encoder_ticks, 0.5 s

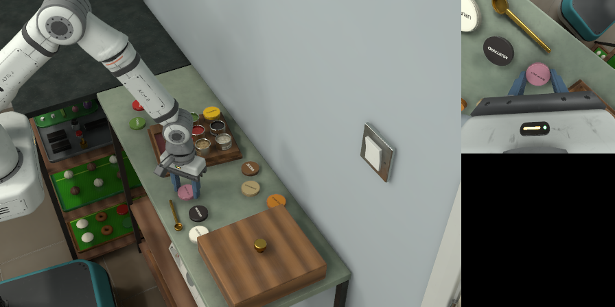R joints 21 42 110 -1 28 -63, 531 -181 15, 1 -1 -100, -68 73 -1, 49. Torso joints 544. Base. Camera 319 -1281 1186, 22 70 -68, 94 -33 -4
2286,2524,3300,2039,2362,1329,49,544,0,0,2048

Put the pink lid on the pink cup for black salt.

2264,2415,3324,2090,2434,1308,37,544,0,0,2048
